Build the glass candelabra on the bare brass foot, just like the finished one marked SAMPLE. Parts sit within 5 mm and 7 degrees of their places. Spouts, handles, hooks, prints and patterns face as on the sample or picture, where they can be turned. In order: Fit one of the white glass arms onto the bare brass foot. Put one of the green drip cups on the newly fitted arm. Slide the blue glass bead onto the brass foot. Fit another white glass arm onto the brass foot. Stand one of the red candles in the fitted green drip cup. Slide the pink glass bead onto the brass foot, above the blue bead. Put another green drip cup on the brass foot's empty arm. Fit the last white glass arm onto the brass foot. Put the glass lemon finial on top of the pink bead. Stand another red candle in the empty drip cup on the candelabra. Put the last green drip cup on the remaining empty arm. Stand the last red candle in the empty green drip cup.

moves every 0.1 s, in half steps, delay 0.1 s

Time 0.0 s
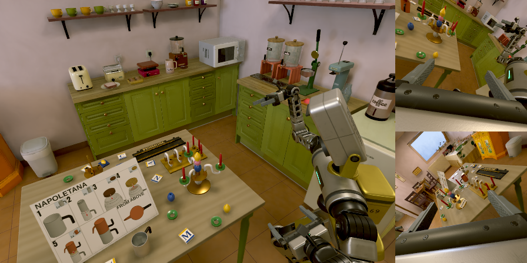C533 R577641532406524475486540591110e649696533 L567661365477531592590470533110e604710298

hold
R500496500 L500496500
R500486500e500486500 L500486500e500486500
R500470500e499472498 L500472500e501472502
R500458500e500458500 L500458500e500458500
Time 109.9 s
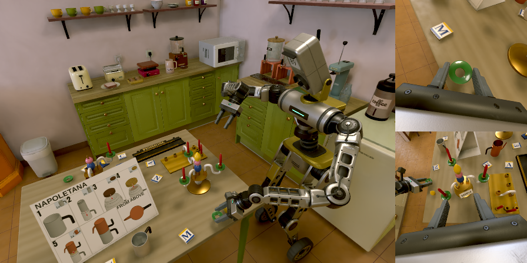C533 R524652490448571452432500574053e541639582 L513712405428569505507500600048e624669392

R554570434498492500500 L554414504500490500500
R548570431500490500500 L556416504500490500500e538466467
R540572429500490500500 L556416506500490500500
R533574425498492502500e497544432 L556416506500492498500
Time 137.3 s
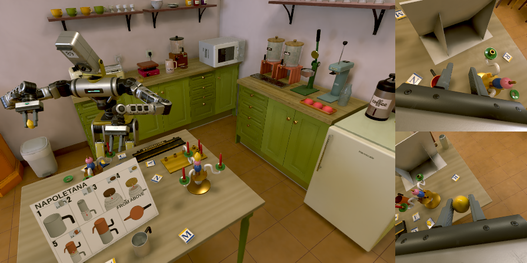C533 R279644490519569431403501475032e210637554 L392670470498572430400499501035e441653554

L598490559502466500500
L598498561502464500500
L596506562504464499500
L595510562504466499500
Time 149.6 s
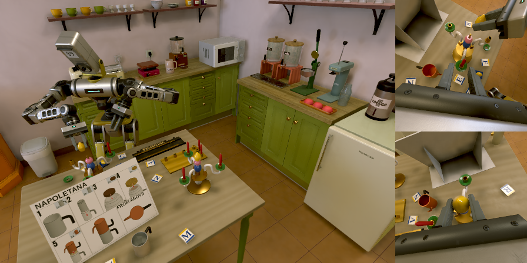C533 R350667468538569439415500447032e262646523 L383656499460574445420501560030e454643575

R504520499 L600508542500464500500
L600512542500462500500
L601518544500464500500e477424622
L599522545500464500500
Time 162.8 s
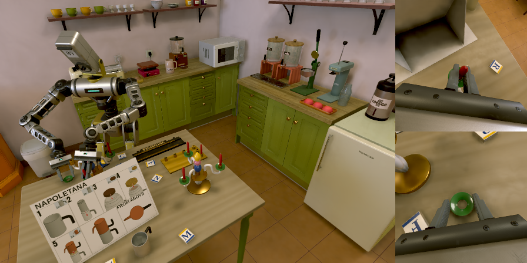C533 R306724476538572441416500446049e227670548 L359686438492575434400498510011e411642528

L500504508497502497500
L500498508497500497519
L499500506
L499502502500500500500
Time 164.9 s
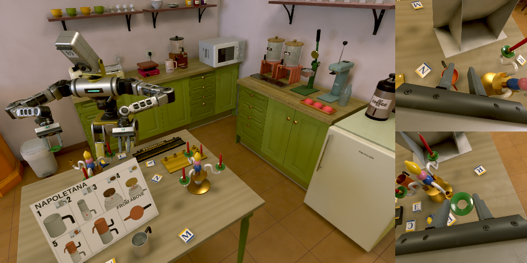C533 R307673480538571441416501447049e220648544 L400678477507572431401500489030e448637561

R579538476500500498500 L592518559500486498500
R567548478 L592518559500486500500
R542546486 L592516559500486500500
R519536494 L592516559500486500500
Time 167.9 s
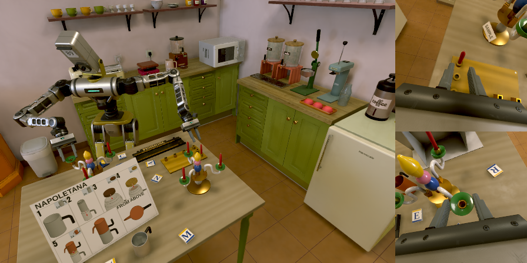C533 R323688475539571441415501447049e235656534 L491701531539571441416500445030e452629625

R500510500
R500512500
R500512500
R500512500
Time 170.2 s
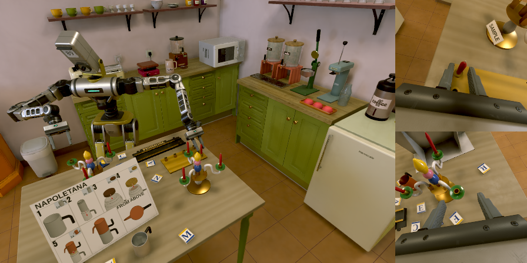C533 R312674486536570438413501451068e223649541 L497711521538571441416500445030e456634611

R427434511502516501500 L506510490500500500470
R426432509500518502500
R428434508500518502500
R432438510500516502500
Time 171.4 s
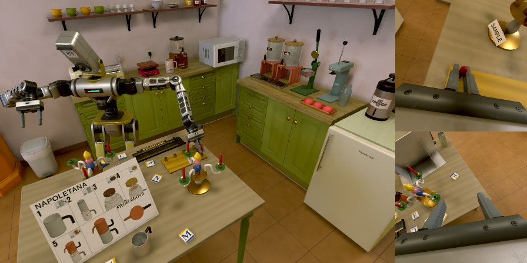C533 R279643491517571432403499475068e209634555 L498714519539571441416500445011e456635608

L498464500
L493440497
L483426490500504500500
L458436477500508500500
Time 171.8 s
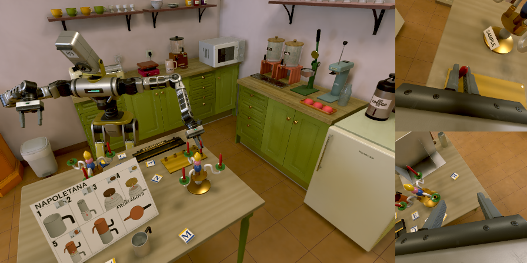C533 R279644491517571432403499475068e209634555 L497704519538571440416500446011e456633611

L434456462500512500500
L417468452500516500500
L408476448500518500500
L406478448500518500500
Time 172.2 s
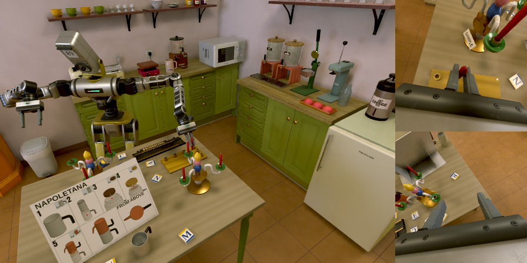C533 R279644491517571432403499475068e209634555 L482695510532571437411500454011e455632613

L406478448500518500500
L406478448500518500500
L406478448500516500500
L406478450500518500500
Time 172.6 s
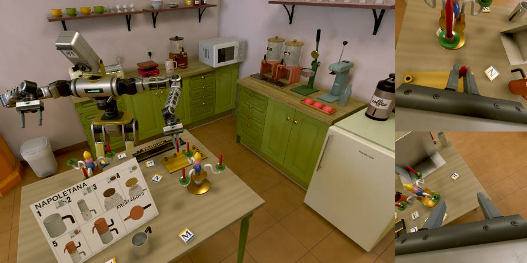C533 R279644491517571432403499475068e209634555 L462690499524571434406501467011e457633606

L405478452500518500500
L401478455500518500500
L400478458500518500500
L399478464500518500500
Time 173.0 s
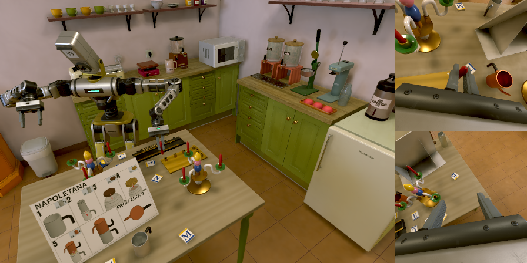C533 R279644491517571432403499475068e209634555 L440685489515571431402501480011e457635595

L398476468500518500500
L397476473500518500500e491500436
L396478477500518500500e489494435
L395478479500518500500
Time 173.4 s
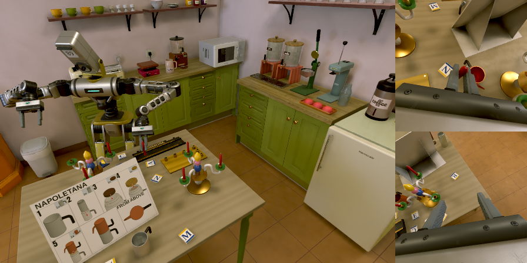C533 R279643491517571432403499475068e209634555 L418680482506571430400501493011e456636582

L394478484500518500500
L393476490500518500500
L394478494500518500500
L392478496500518500500
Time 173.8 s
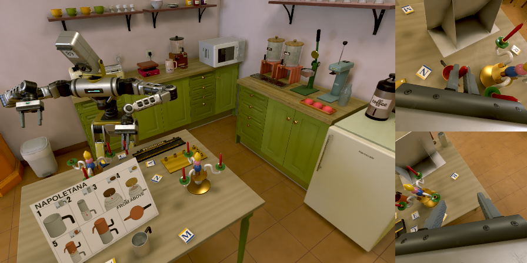C533 R279644491517571432403499475068e209634555 L394675479497571430400502506011e451635567

L393478498500518500500e464490432
L393478498500516500500e456486432
L393480498500518500500e450488434
L393482498500518500500e446490437
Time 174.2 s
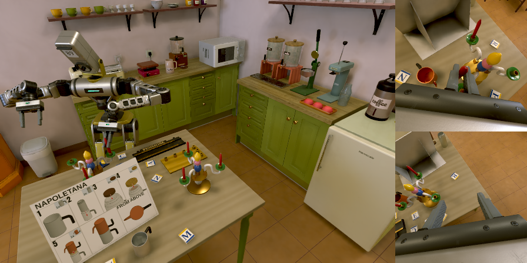C533 R279644491517571432403499475068e209634555 L371670479488571431402502519011e443633553

L393482498500518500500e443490439
L392486494498518500500e435490441
L391492492500518500500
L393500490500518500500
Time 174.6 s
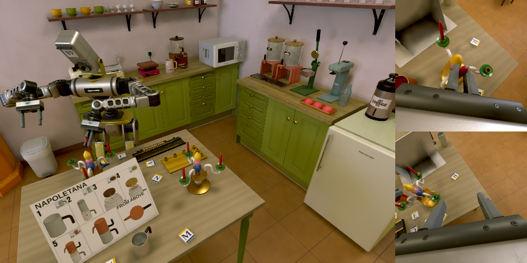C533 R279644491517571432403499475068e209634555 L347667478478571433406502533011e430631539

L394508488500518500500
L404526483500516500500
L420540482498514500500e438518473
L452544489e464516486
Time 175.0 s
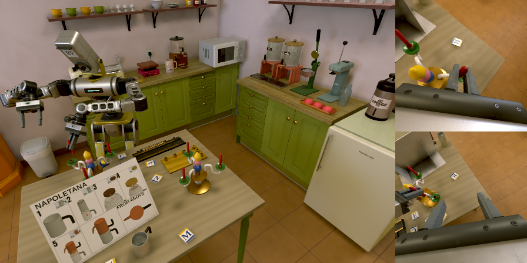C533 R279644491517571432403499475068e209634555 L325671475471571436410503544011e413633529

L480536494500504502500e482518494
L496522499
L500508500
hold
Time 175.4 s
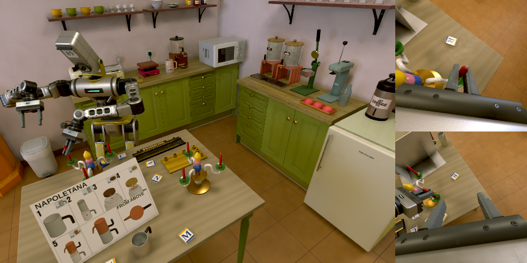C533 R279644491517571432403499475068e209634555 L320677474468571437412502547011e408636526

hold
L500502500500500498500
L500506502
L500510502500500498500
L500512502
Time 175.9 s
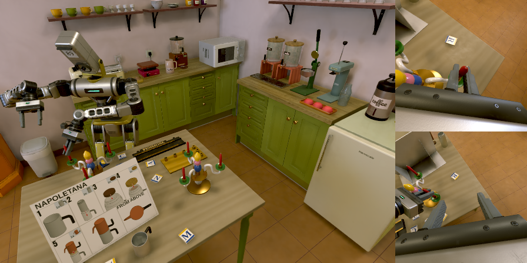C533 R279644491518571432403500475068e209634555 L320678474469571437412503547011e407636526

L500512500
L500512500500500498500
L498512500
L498512500499500496500
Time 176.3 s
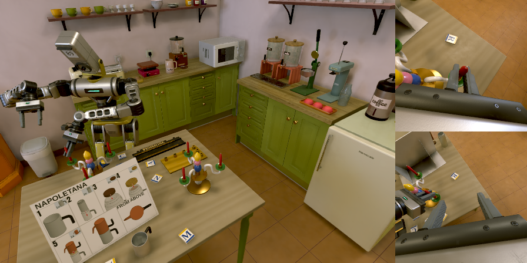C533 R279644491517571432403499475068e209634555 L320680474470571437412504547011e407638526

L498514500501500496500
L498514500501500496500
L498514500
L500514500500500498500
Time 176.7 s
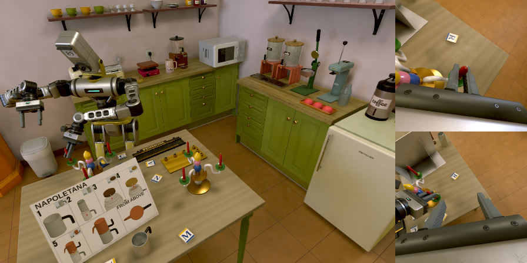C533 R279644491517571432403499475068e209634555 L320683474472572437412506547011e406638526

L500514500
L500514500
L500514500
L500514500
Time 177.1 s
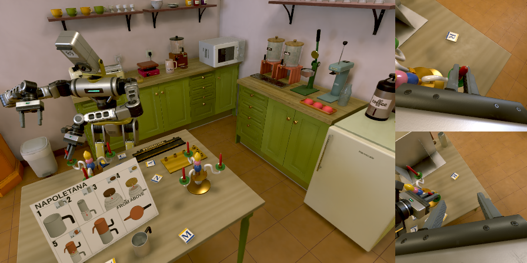C533 R279644491517571432403499475068e209634555 L320685474472572436412507547011e405640526

L500516500
L502520500
L502524500
L502526500
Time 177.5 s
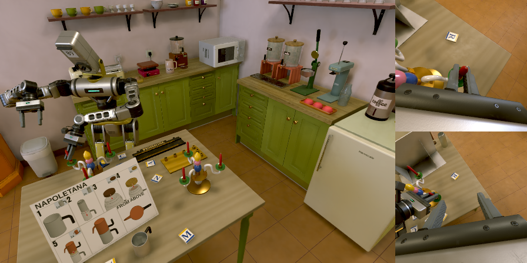C533 R279643491517571432403499475068e209634555 L320686474472571436412507547011e405640526

hold
hold
L506516499504500501500
L508508498505500505500
L508502498505498505500
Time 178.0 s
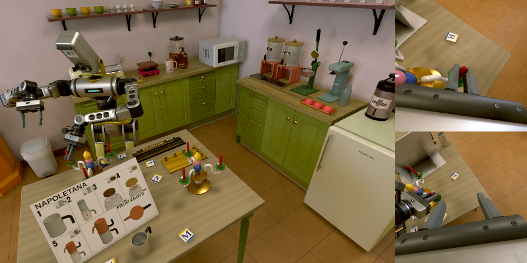C533 R279644491518571432403499475068e209634555 L320686474471571436412507547011e406641526

L508498498505498505519
L506498499
hold
hold
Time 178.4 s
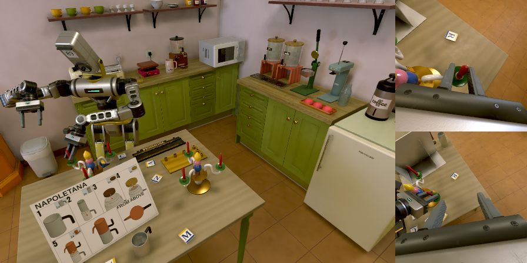C533 R279644491517571432403499475068e209634555 L321685474469572438412502547030e408641527

hold
hold
hold
R500500500500500500540 L504488509
R500500500500500500540 L511472520e520480506
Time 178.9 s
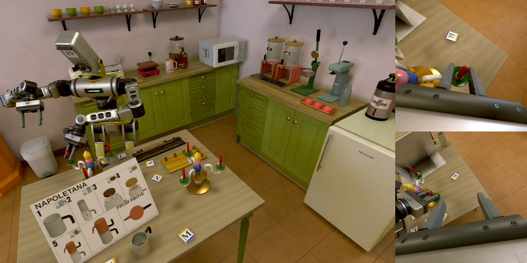C533 R279643491518571432403499475068e209634555 L321685474469572438412502547030e408641527

R500500500500500500525 L520452534e531466509
L531438544500498500540
L547434544500496500540
L566434536500494500540
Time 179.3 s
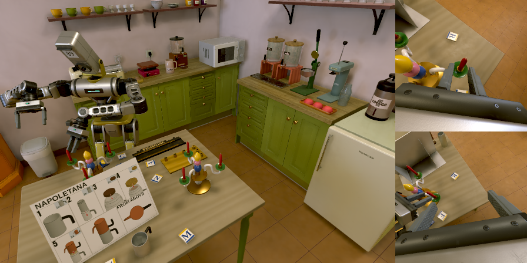C533 R279644491518571432403500475110e209634555 L325675481469571437411502546034e413635529

L580440525500490502540
L588446517500488502536
L593448513500486500500e568472554
L593450511502486500500
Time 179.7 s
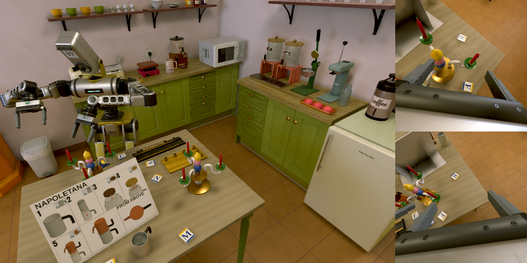C533 R279643491518571432403500475110e209634555 L341662487472571435408501540110e427629537

L593450511502488500500
L591452512500488500500
L589452512500486502500
L580458510500488502500
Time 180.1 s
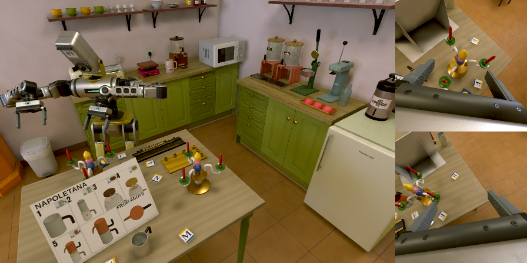C533 R279644491518571432403500475110e209634555 L362651489478571433405501531110e440625550

L561468506500492500500
L540478505500494500500
L519488502
hold
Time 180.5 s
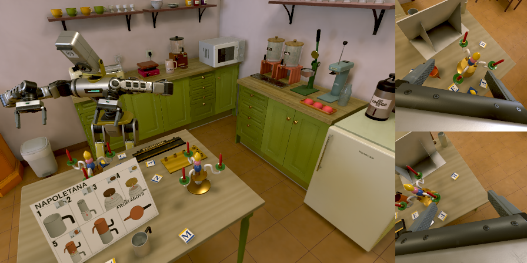C533 R279644491518571432403500475110e209634555 L376644491482571432403500525110e447625560

hold
hold
hold
hold
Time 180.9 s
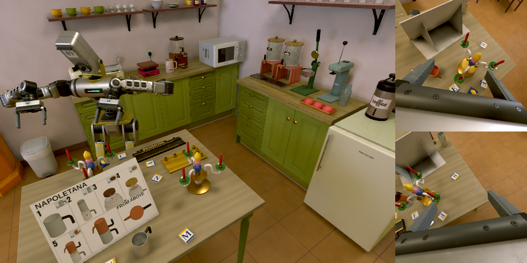C533 R279644491518571432403500475110e209634555 L376643491483571432403500524110e447625561

hold
hold
hold
hold
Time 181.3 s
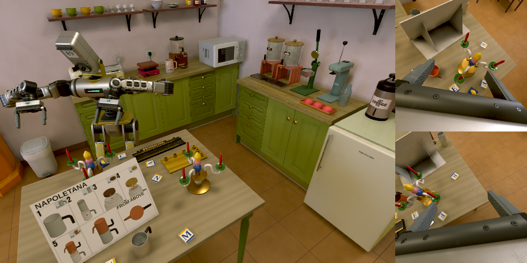C533 R279644491518571432403500475110e209634555 L376643491483571432403500524110e447625561

done
